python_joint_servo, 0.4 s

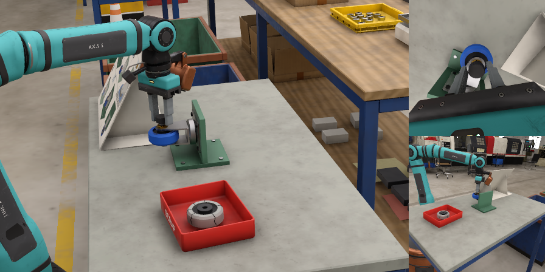R joints -26 -19 115 0 84 -4, 417 177 121, 0 0 -100, -51 86 0, 41. Camera 102 -1444 763, 23 89 -39, 96 -28 -6
arm.servo_j([-0.461, -0.335, 2.009, 0.002, 1.469, -0.075])
arm.gripper.move(0.041)

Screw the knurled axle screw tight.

arm.servo_j([-0.460, -0.335, 2.008, 0.001, 1.470, -0.417])
